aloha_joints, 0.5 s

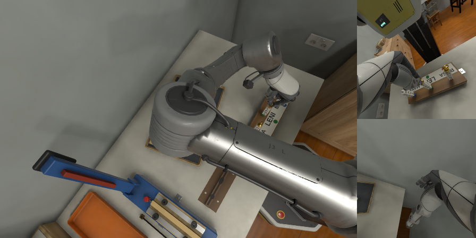R joints 108 49 -65 87 -100 92 -118, 623 -41 461, 0 0 -100, 100 0 0, 104, tips 9 -10 133, 25 112 135, 7 113 135, -11 113 131. L joints 93 50 -105 111 -46 61 79, 382 71 150, 0 1 -100, 93 38 1, 0, tips 17 -43 134, 18 -55 135, 7 -47 74, -11 -45 66. Torso joints 707. Camera 331 442 778, 34 -12 -93, -63 -77 -13
[1.630, 0.865, -1.824, 1.943, -0.807, 1.069, 1.371, 0.00, 0.017, -0.043, 0.134, 0.018, -0.055, 0.135, 0.007, -0.047, 0.074, -0.011, -0.045, 0.066, 1.879, 0.848, -1.127, 1.524, -1.745, 1.610, -2.067, 1.00, 0.009, -0.010, 0.133, 0.025, 0.112, 0.135, 0.007, 0.113, 0.135, -0.011, 0.113, 0.131, 0.707]

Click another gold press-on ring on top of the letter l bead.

[1.618, 0.858, -1.830, 1.936, -0.817, 1.061, 1.366, 0.00, 0.016, -0.047, 0.133, 0.019, -0.050, 0.133, 0.007, -0.047, 0.074, -0.011, -0.045, 0.066, 1.879, 0.848, -1.128, 1.524, -1.745, 1.610, -2.068, 1.00, 0.009, -0.010, 0.133, 0.025, 0.112, 0.135, 0.007, 0.113, 0.135, -0.011, 0.113, 0.131, 0.707]
